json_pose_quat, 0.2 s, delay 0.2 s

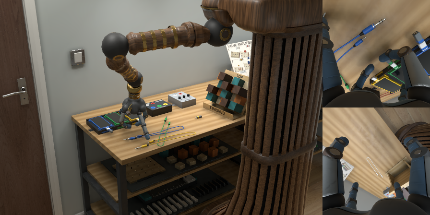R 411 -496 283, 0 0 -100, 0 100 0, 195, tips 0 -110 179, 109 0 179, 0 109 179, -109 0 179. L 479 453 31, 13 0 -99, 2 100 0, 25, tips 0 24 163, 146 0 157, 1 -21 163, -146 0 158. Base. Camera -1160 1355 938, 77 -51 -39, -55 -83 -1
{"right": {"position": [0.411, -0.496, 0.283], "rotation": [0.001, 0.000, -1.000, 0.000], "gripper": 0.195, "thumb": [0.000, -0.110, 0.179], "index": [0.109, 0.000, 0.179], "middle": [0.000, 0.109, 0.179], "ring": [-0.109, 0.000, 0.179]}, "left": {"position": [0.479, 0.453, 0.031], "rotation": [0.064, 0.008, 0.998, -0.002], "gripper": 0.025, "thumb": [0.000, 0.024, 0.163], "index": [0.146, 0.000, 0.157], "middle": [0.001, -0.021, 0.163], "ring": [-0.146, 0.000, 0.158]}, "base": [0.000, 0.000, 0.000]}

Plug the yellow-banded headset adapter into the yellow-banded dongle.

{"right": {"rotation": [0.000, 0.000, -1.000, 0.000]}, "left": {"position": [0.483, 0.429, 0.069], "rotation": [0.068, -0.018, 0.997, 0.003], "gripper": 0.024, "thumb": [0.000, 0.022, 0.162], "middle": [0.000, -0.022, 0.163]}, "base": [0.000, 0.000, 0.001]}
